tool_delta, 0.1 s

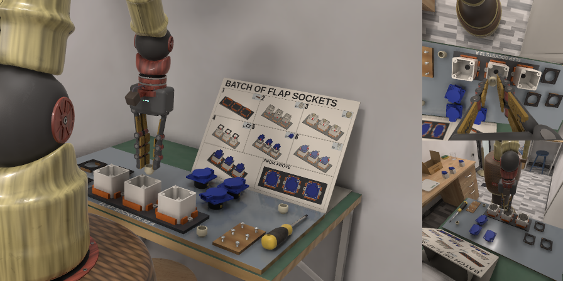R -126 426 1122, -2 100 0, -92 -2 38, 22. Camera 559, 1 31 95, 100 -5 0

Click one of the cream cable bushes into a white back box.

R491555502498501490495
